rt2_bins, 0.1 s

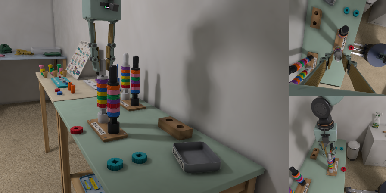R 864 -33 244, 0 0 -100, -100 -10 0, 37. Camera 559 -885 377, 48 83 -27, 87 -49 3

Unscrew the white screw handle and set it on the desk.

0 128 128 128 128 128 97 201
